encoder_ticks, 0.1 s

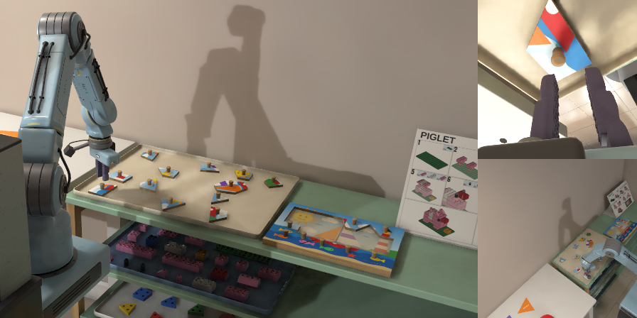R joints -25 43 -10 108 5 35 23, 531 148 64, -1 0 -100, -45 -89 0, 23. Torso joints 498. Base. Camera -911 -811 859, 86 31 -39, 37 -93 7
1767,2542,1933,3276,2105,2447,2306,23,498,0,0,2048

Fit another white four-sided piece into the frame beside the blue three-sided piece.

1768,2551,1940,3271,2110,2443,2305,23,498,0,0,2048
